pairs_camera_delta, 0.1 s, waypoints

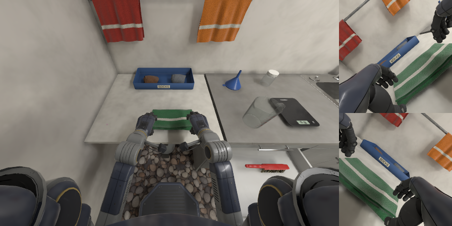R 109 61 594, -8 21 98, -15 -97 19, 52, tips 15 13 125, 21 80 125, 4 80 125, -12 81 121, -28 83 109. L -84 66 592, 7 21 98, -16 97 -20, 52, tips 15 -13 124, 21 -81 126, 4 -81 125, -13 -80 122, -28 -83 109. Base. Head 0 52. Camera 838, 0 -62 -79

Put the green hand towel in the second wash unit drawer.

R: position x=+0 y=+0 z=+0 rotation rx=+0.3 ry=-0.1 rz=+0.0 grip=+1 thumb thumb_x=+0 thumb_y=-1 thumb_z=+0 index index_x=+0 index_y=+1 index_z=+0 middle middle_x=+0 middle_y=+0 middle_z=+0 ring ring_x=+0 ring_y=-1 ring_z=+0 little little_x=+0 little_y=+0 little_z=+0 | L: position x=+0 y=-1 z=+0 rotation rx=+0.4 ry=+0.1 rz=-0.1 grip=+1 thumb thumb_x=+0 thumb_y=+0 thumb_z=+0 index index_x=+0 index_y=+0 index_z=+0 middle middle_x=+0 middle_y=+0 middle_z=+0 ring ring_x=+0 ring_y=+1 ring_z=+0 little little_x=+0 little_y=+0 little_z=+0 | base forward=+0 left=+0 turn_left=+0.0 | head pan=+0.3 tilt=-0.1
